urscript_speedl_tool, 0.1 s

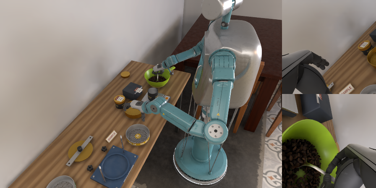R 78 998 1405, -1 89 46, -100 -5 6, 0, tips 18 36 107, 19 52 108, 7 45 65. L -84 829 793, -25 95 16, 80 30 -52, 96, tips 15 12 123, 21 -106 124, 4 -106 125. Base. Camera 1076, -4 65 76, 100 6 0

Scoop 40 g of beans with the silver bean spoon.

speedl(in_tool([-0.023, 0.001, 0.035, -0.05, 1.00, 0.09]), a=5) # right
rq_move(255) # right
set_thumb([0.000, 0.000, 0.000]) # right
set_index([0.000, 0.000, 0.000]) # right
set_middle([0.000, 0.000, 0.000]) # right
speedl(in_tool([0.000, 0.000, 0.000, 0.00, 0.00, 0.00]), a=5) # left
rq_move(0) # left
set_thumb([0.000, 0.000, 0.000]) # left
set_index([0.000, 0.000, 0.000]) # left
set_middle([0.000, 0.000, 0.000]) # left
set_base([0.000, 0.000, 0.00])
